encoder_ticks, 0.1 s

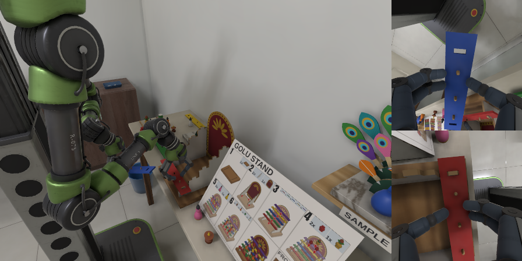R joints -31 -21 126 -27 -81 -153, 337 -143 64, -10 -22 -97, -100 3 9, 27, tips 0 -22 128, 12 19 128, -12 27 131. L joints -93 -33 130 -39 -107 -51, 157 24 55, 13 -30 -94, 80 60 -8, 32, tips 0 24 128, 12 -25 131, -12 -25 131. Torso joints 637. Base. Camera 110 -738 666, 40 76 -51, 88 -47 -1
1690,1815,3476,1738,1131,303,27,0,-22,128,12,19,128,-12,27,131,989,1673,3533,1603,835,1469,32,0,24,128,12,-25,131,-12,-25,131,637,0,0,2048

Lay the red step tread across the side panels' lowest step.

1691,1814,3470,1739,1132,307,12,0,-17,126,12,19,128,-12,18,129,990,1673,3534,1603,835,1468,17,0,17,126,12,-20,129,-12,-19,129,637,0,0,2048
